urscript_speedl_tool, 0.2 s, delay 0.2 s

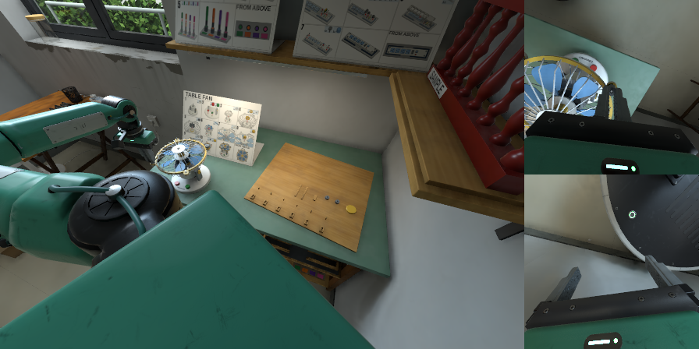R 120 1036 -388, -1 100 1, -8 -1 100, 110. L -437 507 531, 0 100 0, -98 0 17, 9. Base. Head 46 49. Camera 1471, 0 75 66, 100 0 0

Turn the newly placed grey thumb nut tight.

speedl(in_tool([0.000, 0.000, 0.000, 0.00, 0.00, 0.00]), a=5) # right
rq_move(0) # right
speedl(in_tool([-0.002, 0.003, -0.021, 0.00, -0.01, -0.57]), a=5) # left
rq_move(233) # left
set_base([0.000, 0.000, 0.00])
set_head([0.00, 0.00])
